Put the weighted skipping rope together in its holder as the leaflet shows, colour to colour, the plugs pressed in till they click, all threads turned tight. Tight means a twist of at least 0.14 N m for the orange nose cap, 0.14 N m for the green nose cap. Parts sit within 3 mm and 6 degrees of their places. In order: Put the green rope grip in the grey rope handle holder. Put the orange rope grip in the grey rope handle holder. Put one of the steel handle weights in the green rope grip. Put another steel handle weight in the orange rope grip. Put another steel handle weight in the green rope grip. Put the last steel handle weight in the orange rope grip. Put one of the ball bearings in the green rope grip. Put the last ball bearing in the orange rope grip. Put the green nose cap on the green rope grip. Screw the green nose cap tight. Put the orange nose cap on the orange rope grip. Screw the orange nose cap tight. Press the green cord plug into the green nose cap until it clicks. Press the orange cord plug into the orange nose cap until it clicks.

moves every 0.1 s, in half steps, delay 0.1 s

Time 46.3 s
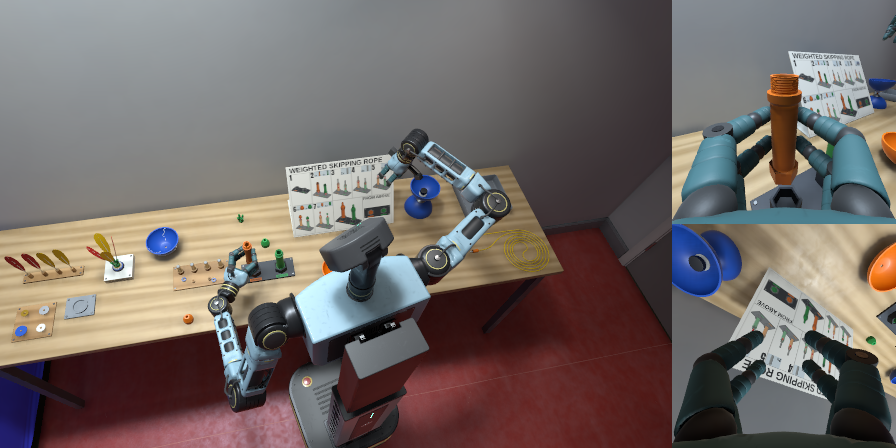C558 R564809494481596519430500428042t519471631i519529631m481529631r481471631e630772434 L439849434531500595595500469020t519518630i519482631m481482631r481518631e452836313

L503516499e497500501
L511532500499498502500e494500504
L513550501e493500506
L510558502e493502510
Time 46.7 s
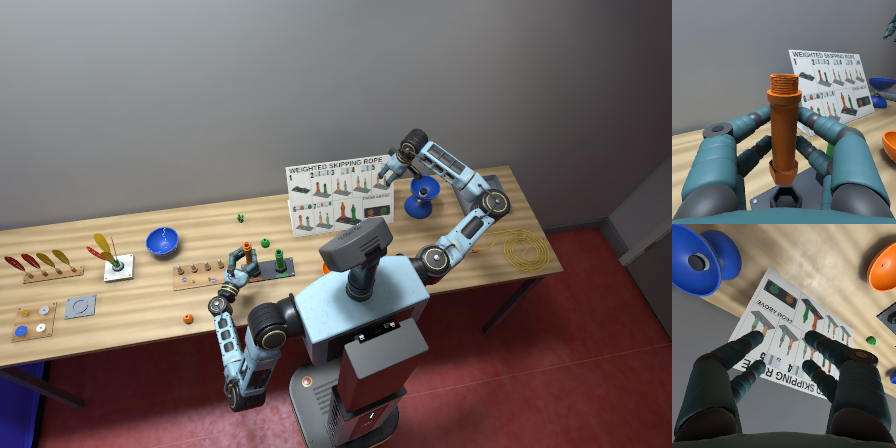C558 R564809494481597519431500428042t519471631i519529631m481529631r481471631e630772434 L439850434531500595595500469020t519518630i519482631m481482631r481518631e452836313

L504554500
L503544499t500479491i500537476
L501528498
hold
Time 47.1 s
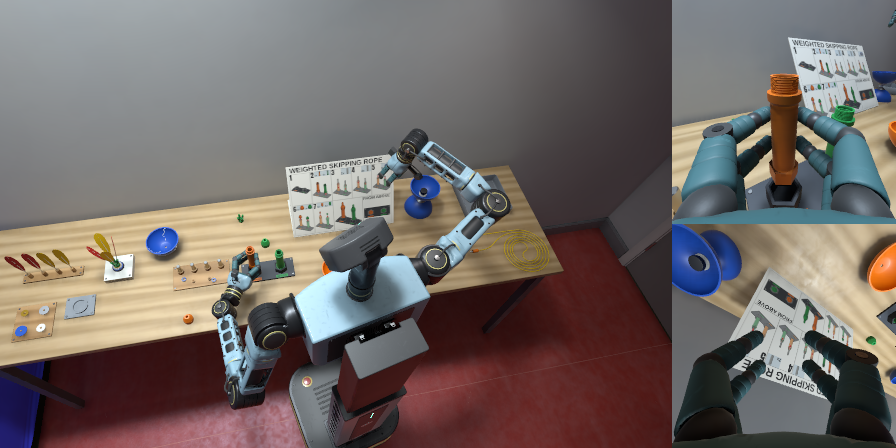C558 R564809494481597519431500428042t519471631i519529631m481529631r481471631e630772434 L440859435530500595595500470020t519518630i519482631m481482631r481518631e452837315

hold
hold
hold
hold
hold
